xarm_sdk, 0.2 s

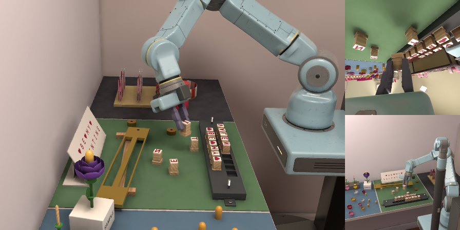R 484 220 90, -37 35 -86, -69 -73 0, 18. Camera 559 1169 540, -4 -91 -41, -100 2 4
arm.set_servo_cartesian([483.5, 220.2, 90.1, -179.9, 31.0, -43.3])
arm.set_gripper_position(212)

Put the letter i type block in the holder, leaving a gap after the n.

arm.set_servo_cartesian([438.9, 249.4, 90.1, -180.1, 31.5, -24.4])
arm.set_gripper_position(98)
